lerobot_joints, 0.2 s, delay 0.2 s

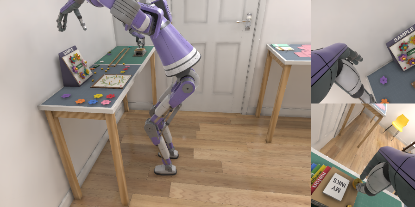R joints 99 90 -88 101 96 -109 -165, 268 -486 884, 0 0 -100, -100 5 0, 3, tips 15 34 124, 15 60 126, 6 44 74, -10 40 66. L joints 45 107 17 123 101 -78 37, 398 325 1180, 0 0 -100, -100 0 0, 96, tips 15 12 123, 21 -106 124, 4 -106 125, -13 -107 122. Torso joints 409. Base. Camera -210 1368 1346, 17 -86 -48, -98 -17 -5
{"right_j1.pos": 99.3, "right_j2.pos": 90.0, "right_j3.pos": -88.2, "right_j4.pos": 101.3, "right_j5.pos": 96.0, "right_j6.pos": -109.2, "right_j7.pos": -165.3, "right_grip.pos": 3, "right_thumb_x.pos": 15.4, "right_thumb_y.pos": 33.7, "right_thumb_z.pos": 124.3, "right_index_x.pos": 15.4, "right_index_y.pos": 60.5, "right_index_z.pos": 125.9, "right_middle_x.pos": 6.4, "right_middle_y.pos": 43.5, "right_middle_z.pos": 74.1, "right_ring_x.pos": -10.1, "right_ring_y.pos": 40.3, "right_ring_z.pos": 66.2, "left_j1.pos": 44.8, "left_j2.pos": 106.7, "left_j3.pos": 16.7, "left_j4.pos": 123.2, "left_j5.pos": 101.0, "left_j6.pos": -78.1, "left_j7.pos": 37.3, "left_grip.pos": 100, "left_thumb_x.pos": 15.0, "left_thumb_y.pos": 12.0, "left_thumb_z.pos": 123.1, "left_index_x.pos": 21.1, "left_index_y.pos": -105.7, "left_index_z.pos": 124.2, "left_middle_x.pos": 4.0, "left_middle_y.pos": -106.2, "left_middle_z.pos": 125.3, "left_ring_x.pos": -12.5, "left_ring_y.pos": -106.9, "left_ring_z.pos": 121.5, "t1.pos": 408.7, "forward.pos": 0.0, "left.pos": 0.0, "turn_left.pos": 0.0}

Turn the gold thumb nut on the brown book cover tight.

{"right_j1.pos": 98.3, "right_j2.pos": 89.6, "right_j3.pos": -88.7, "right_j4.pos": 100.2, "right_j5.pos": 96.7, "right_j6.pos": -107.6, "right_j7.pos": -164.0, "right_grip.pos": 4, "right_thumb_x.pos": 15.3, "right_thumb_y.pos": 33.1, "right_thumb_z.pos": 125.2, "right_index_x.pos": 14.9, "right_index_y.pos": 61.0, "right_index_z.pos": 125.3, "right_middle_x.pos": 6.4, "right_middle_y.pos": 43.5, "right_middle_z.pos": 74.1, "right_ring_x.pos": -10.3, "right_ring_y.pos": 40.4, "right_ring_z.pos": 66.6, "left_j1.pos": 44.8, "left_j2.pos": 106.7, "left_j3.pos": 16.7, "left_j4.pos": 123.2, "left_j5.pos": 101.1, "left_j6.pos": -78.0, "left_j7.pos": 37.3, "left_grip.pos": 100, "left_thumb_x.pos": 15.0, "left_thumb_y.pos": 12.0, "left_thumb_z.pos": 123.1, "left_index_x.pos": 21.1, "left_index_y.pos": -105.7, "left_index_z.pos": 124.2, "left_middle_x.pos": 4.0, "left_middle_y.pos": -106.2, "left_middle_z.pos": 125.3, "left_ring_x.pos": -12.6, "left_ring_y.pos": -106.9, "left_ring_z.pos": 121.5, "t1.pos": 408.7, "forward.pos": 0.0, "left.pos": 0.0, "turn_left.pos": 0.0}
